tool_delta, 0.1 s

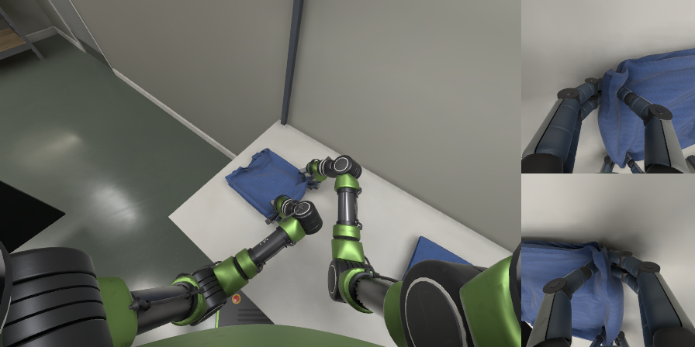R 203 801 465, -14 98 11, 77 17 -61, 7, tips 0 -18 144, 12 6 147, -12 7 145. L 71 801 315, -11 98 14, -57 -18 80, 5, tips 0 18 145, 12 -5 147, -12 -3 146. Base. Head 0 57. Camera 1623, 0 84 54, 100 0 0

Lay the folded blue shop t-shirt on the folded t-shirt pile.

R500493492500500500493t500528485i500477487m500480490 L501507492500500500496t500470485i500523487m500522488 B500500500
